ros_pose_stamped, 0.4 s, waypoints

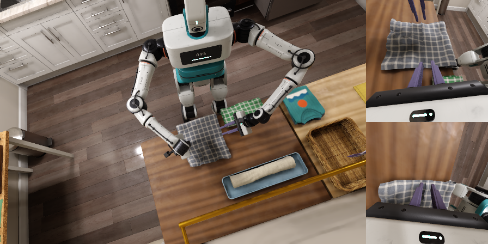R 496 -183 847, -29 -5 -96, -94 -17 29, 26. L 452 65 853, -7 -67 -74, -96 -16 23, 26. Base. Camera 785 -66 1976, -36 -8 -93, 14 98 -14
right_pose: {position: {x: 0.4963, y: -0.1833, z: 0.8466}, orientation: {x: 0.758, y: -0.636, z: -0.095, w: 0.113}}
right_gripper: {position: 0.0259}
left_pose: {position: {x: 0.4524, y: 0.0647, z: 0.8529}, orientation: {x: 0.738, y: -0.572, z: 0.189, w: 0.304}}
left_gripper: {position: 0.0257}
base: {forward: 0.0000, left: 0.0000, turn_left: 0.000}

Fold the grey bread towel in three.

right_pose: {position: {x: 0.5154, y: -0.1800, z: 0.8602}, orientation: {x: 0.760, y: -0.638, z: -0.080, w: 0.094}}
right_gripper: {position: 0.0289}
left_pose: {position: {x: 0.4673, y: 0.0677, z: 0.8687}, orientation: {x: 0.614, y: -0.735, z: 0.191, w: 0.214}}
left_gripper: {position: 0.0287}
base: {forward: 0.0000, left: -0.0001, turn_left: 0.000}
